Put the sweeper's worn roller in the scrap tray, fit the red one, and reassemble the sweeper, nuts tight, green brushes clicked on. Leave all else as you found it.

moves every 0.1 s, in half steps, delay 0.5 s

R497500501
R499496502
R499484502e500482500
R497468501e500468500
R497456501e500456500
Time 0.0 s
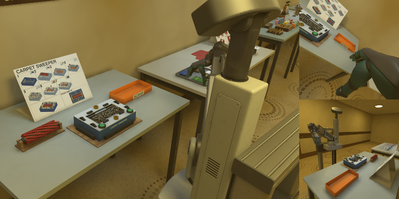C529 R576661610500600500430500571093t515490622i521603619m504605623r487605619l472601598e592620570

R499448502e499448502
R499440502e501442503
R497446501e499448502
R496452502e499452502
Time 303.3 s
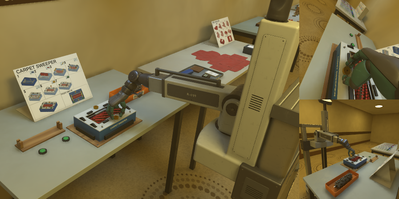C529 R471707577500600501421501438032t514523621i524570623m506571623r491531578l482532570e511653581

Rt500508497i498493499m500495498r500499497l501500498
R500500503498504499500t501513496i499491498m499493497r500499496l502499496
R500500503500538500500r500499496
R500500503500582500500t501513496i499491498m500492497r500499496l502499496
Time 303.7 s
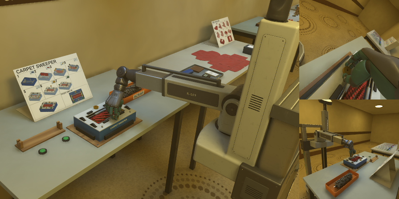C529 R471707577499600500465500406023t515528622i524567623m506566623r491531578l482532570e497654589

R502500501500606500500r500499496l501499496
R500500503500612500500t501515495i498490498m500492497r500499496l501499496
R500500503502612501500t502518494i498489498m499490497r500499496l501499496
R502500501502610501500t502520493i498488497m499489496r500499496
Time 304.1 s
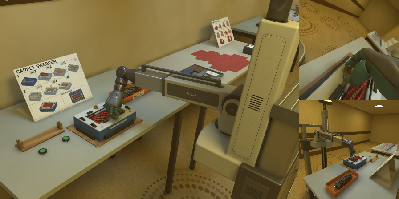C529 R471707577500600500455500411020t515530621i524565623m506565623r492530575l483531567e500654589

R500500503502608501500m500490496r500499496l500500498
R500500503502602501500t502519493r500499496
R500500503502598501500r500499496l500501499
R499500502502598501500
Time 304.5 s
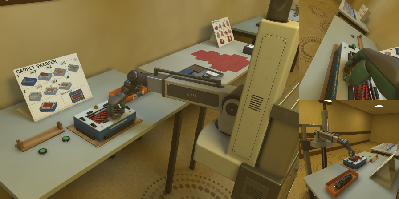C529 R471707577501600500402501481020t515530621i524564623m506565623r492529571l484530561e516654575

R499500502503600500500r500500497l500501499
R500500503501604498500
R499498504501610498500
R499500504501612498500
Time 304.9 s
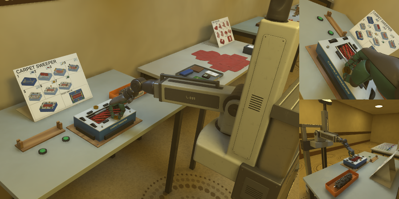C529 R471707577500600499416501554019t515530622i524564623m507565623r492528567l483530558e519653557

R500500503501614498500r500501498l501500500
R500498503500614497500
R500500503500614497500t502513496i499493499m499493498r500500499
R500500503500612497500t501503499i500498499m500498499r500499500l500500501
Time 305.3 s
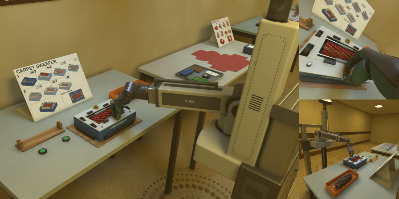C529 R471707577499600499478500597019t514529622i524564623m507564623r492528566l483531557e508654545

R500498503497600497500t500499500i500501500m500501500r500499501
R500498503497556497500
R500496503497506497500t501500500i500501500m500501500
R502496501498448499500t501500500i500502500
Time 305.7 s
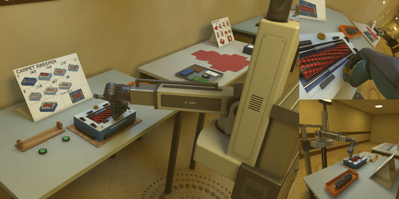C529 R471707577499600501548500588020t514529622i524563623m506564623r492528565l483531557e486654544

R502498501498408499500t501497500i500504500m500503500
R502498501501392498500t501496500i500506500m500505500r499501504l500501504
R500498503500386500500i499505500l500500505
R500500500500386500500t501499500r500501505l499501509
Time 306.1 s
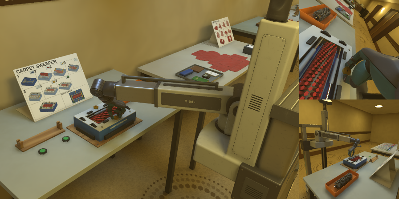C529 R471707577499600500580500560024t513527622i525565623m506566623r492528566l483531558e475654550

R502500501500386500500r500502507
R502500501500386500500r500502505
R502500501500390503500r499502504
R502500501500396503500l500501504
